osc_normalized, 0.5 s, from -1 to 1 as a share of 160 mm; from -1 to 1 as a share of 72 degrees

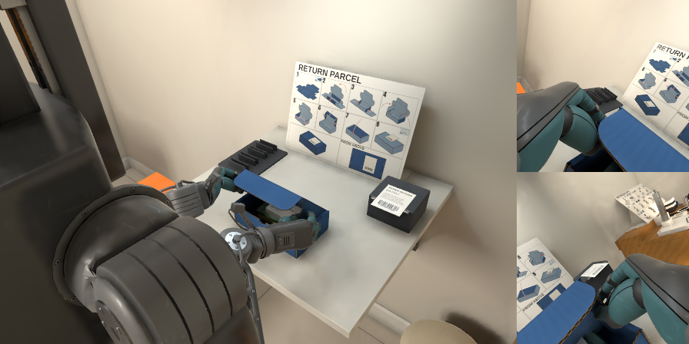R 479 -67 924, 85 35 -39, 42 -90 9, 0, tips 15 40 123, 21 57 126, 3 54 125, -12 51 121. L 483 131 926, 75 -35 -56, -47 -88 -9, 0, tips 15 -39 124, 21 -57 127, 4 -53 125, -12 -50 121. Base. Camera -43 -448 1525, 58 57 -58, 66 -74 -8

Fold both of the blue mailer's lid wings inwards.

[0.000, 0.000, 0.000, 0.000, 0.000, 0.000, 1.00, -0.006, -0.002, 0.008, -0.003, -0.007, -0.002, 0.003, -0.006, -0.001, 0.000, 0.000, 0.000, 0.000, 0.000, 0.000, 0.000, 0.000, 0.000, 0.79, 0.005, 0.100, 0.022, 0.006, -0.115, 0.028, 0.004, -0.059, 0.013, 0.000, -0.044, 0.000, 0.000, 0.000, 0.000]
